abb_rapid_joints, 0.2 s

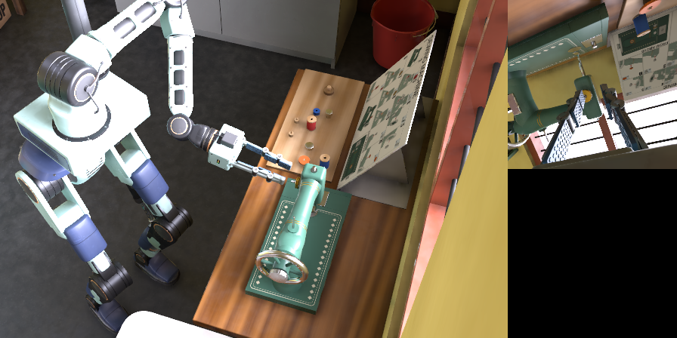R joints -97 84 -46 139 -144 65 63, 480 248 135, 94 30 -18, -29 95 7, 35. Torso joints 360. Base. Camera 1134 -585 1547, -40 45 -80, 76 65 -2
MoveAbsJ [-97.2,83.6,-45.6,139.1,-144.0,64.7,63.0], vmax, fine, tool0;
g_MoveTo 35.0;
Set_torso [359.6];
Set_base [0.0,0.0,0.0];

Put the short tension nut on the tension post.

MoveAbsJ [-98.4,73.5,-48.4,138.7,-152.5,52.7,61.3], vmax, fine, tool0;
Set_base [0.1,-0.1,0.0];
